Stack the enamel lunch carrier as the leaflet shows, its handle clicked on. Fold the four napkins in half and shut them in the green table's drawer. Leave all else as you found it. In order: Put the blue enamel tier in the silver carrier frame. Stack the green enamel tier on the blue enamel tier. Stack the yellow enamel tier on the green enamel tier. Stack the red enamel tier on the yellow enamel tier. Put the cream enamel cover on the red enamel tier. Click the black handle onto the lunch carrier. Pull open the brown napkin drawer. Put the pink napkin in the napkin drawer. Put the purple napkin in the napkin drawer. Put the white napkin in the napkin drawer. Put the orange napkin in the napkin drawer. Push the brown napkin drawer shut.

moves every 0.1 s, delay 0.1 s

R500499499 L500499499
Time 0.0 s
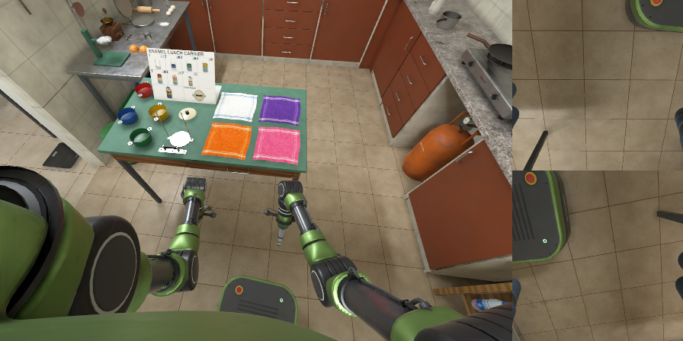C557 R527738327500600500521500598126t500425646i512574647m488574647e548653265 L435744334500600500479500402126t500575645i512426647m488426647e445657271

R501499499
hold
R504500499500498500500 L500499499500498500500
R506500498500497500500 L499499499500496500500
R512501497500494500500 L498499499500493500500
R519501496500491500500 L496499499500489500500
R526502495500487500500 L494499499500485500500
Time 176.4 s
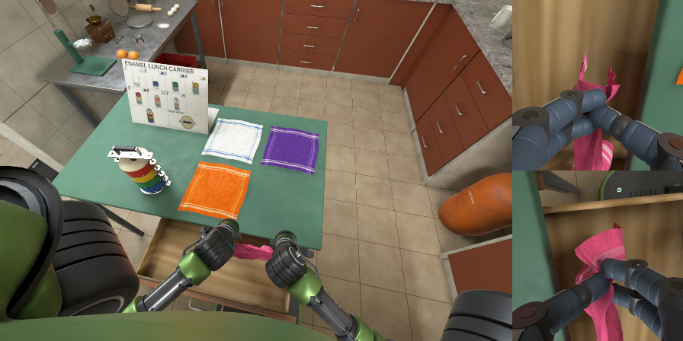C557 R522692291500600500480500402000t500501642i512511645m488513644e581649215 L479692299500600499521500598000t500503640i512498645m488493642e412639224

R506509518 L501508519
R507509518 L501509519
R506509518 L501509519
R506508516 L501508518
R506508515 L501508516
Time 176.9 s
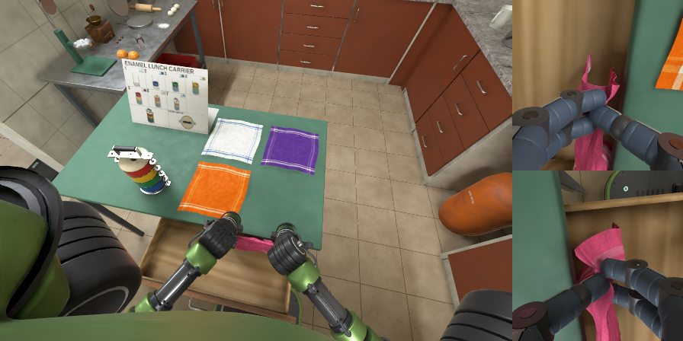C557 R524695298500600500480500402000t500501642i512511645m488513644e576650216 L480695307501600499521500598000t500503640i512498645m488493642e420643225

R505507512 L500507513
R504507509 L500508509
R503507502 L499508503
R502508496 L497508497
R501508491 L496508492
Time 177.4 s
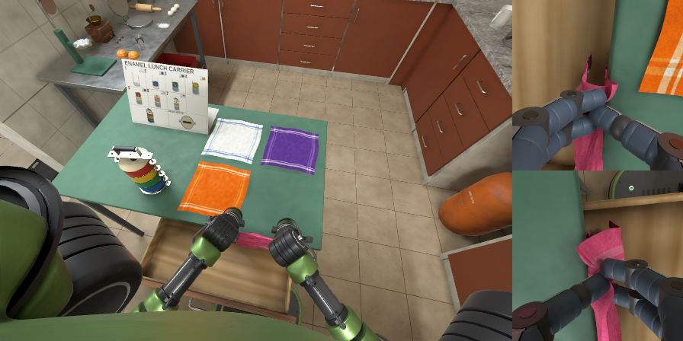C557 R524698301500600500480500402000t500501642i512511645m488513644e573651216 L481699310501600500521500598000t500503640i512498645m488493642e423644226

R500508488 L496508489
R500508487 L496508488
R500509486 L495508488
R500510486 L495510487
R500511485 L495511486
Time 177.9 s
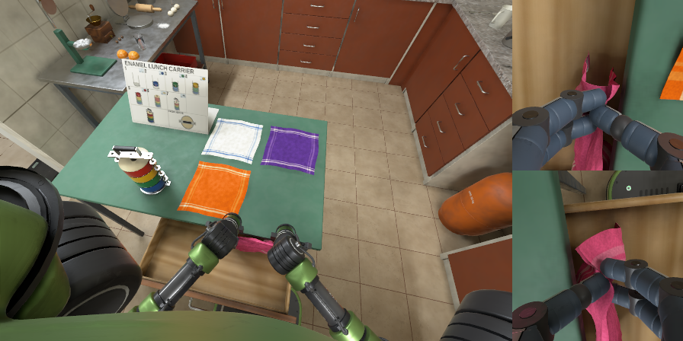C557 R523702297500600500480500402000t500501642i512511645m488513644e577650215 L480702306501600500520500598000t500503640i512498645m488493642e419642224

R500512485500500500500 L495513486
R499513484 L495513485
R499514484 L495514485
R499514484 L495514485
R499514484 L494514485
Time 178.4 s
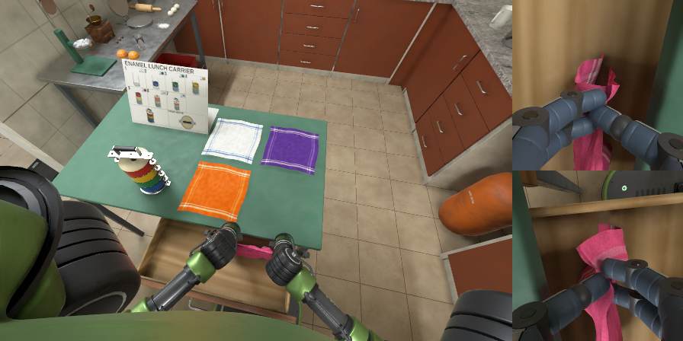C557 R522707291500600500480500402000t500501642i512511645m488513644e581648215 L479707300501600500521500598000t500503640i512498645m488493642e413640224

R499514485 L494514485
R500514484 L495514485
R500514484 L495514485
R500514484 L495514485
R500514484 L495514485
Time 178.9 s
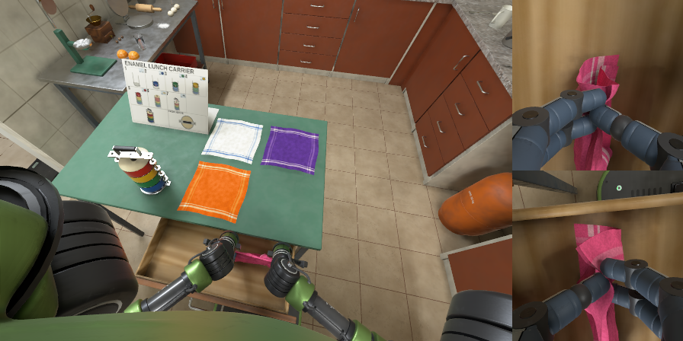C557 R521713285500600500480500402000t500501642i512511645m488513644e586647216 L477713294501600500520500598000t500503640i512498645m488493642e406637227

R500514484 L495515485
R499514484 L494515485
R499514484 L494514485
R499514485 L494514485
R500514485 L495514485
